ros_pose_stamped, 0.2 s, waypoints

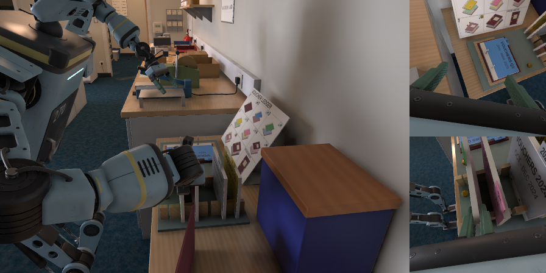R 473 -238 138, 0 71 -70, 100 0 0, 10. L 458 373 265, 56 -32 -76, -50 -86 0, 110. Base. Camera 445 -911 591, 13 90 -41, 99 -14 1
right_pose: {position: {x: 0.4732, y: -0.2379, z: 0.1383}, orientation: {x: -0.653, y: -0.652, z: -0.272, w: 0.272}}
right_gripper: {position: 0.0097}
left_pose: {position: {x: 0.4576, y: 0.3726, z: 0.2648}, orientation: {x: 0.906, y: -0.245, z: 0.332, w: 0.089}}
left_gripper: {position: 0.1100}
base: {forward: 0.0000, left: 0.0000, turn_left: 0.000}

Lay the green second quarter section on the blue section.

right_pose: {position: {x: 0.4725, y: -0.2299, z: 0.1978}, orientation: {x: -0.652, y: -0.650, z: -0.275, w: 0.275}}
right_gripper: {position: 0.0000}
left_pose: {position: {x: 0.4573, y: 0.3726, z: 0.2650}, orientation: {x: 0.906, y: -0.245, z: 0.332, w: 0.089}}
base: {forward: 0.0000, left: -0.0004, turn_left: 0.000}
